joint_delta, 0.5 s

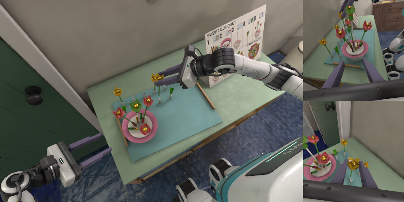R joints 63 13 -57 100 -136 74 27, 558 95 231, 52 54 -66, 70 -71 -2, 37. L joints 39 82 -48 75 -37 80 -95, 437 405 167, 21 -80 -56, -97 -25 0, 60. Torso joints 354. Camera 224 293 765, 43 -20 -88, -46 -89 -2

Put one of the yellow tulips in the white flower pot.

R592387551281724495292492
